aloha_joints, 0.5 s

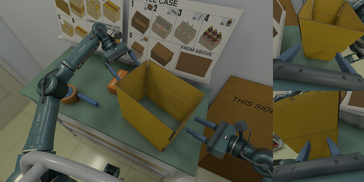R joints 72 78 -57 119 -47 47 -40, 428 -176 176, 32 87 -38, 94 -35 -1, 50. L joints 103 30 -85 43 -32 104 -82, 545 153 221, -30 -77 -56, -93 37 -2, 110. Torso joints 256. Base. Camera 167 -62 679, 52 24 -82, 41 -91 -1
[1.796, 0.516, -1.484, 0.755, -0.564, 1.822, -1.427, 1.00, 1.252, 1.368, -1.000, 2.080, -0.820, 0.820, -0.707, 0.46, 0.256, 0.000, 0.000, 0.000]

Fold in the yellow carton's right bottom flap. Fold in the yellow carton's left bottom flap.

[2.037, 0.387, -1.605, 0.594, -0.693, 2.015, -2.053, 1.00, 1.475, 1.273, -0.968, 2.068, -0.973, 1.084, -0.375, 0.46, 0.254, 0.000, 0.000, 0.000]
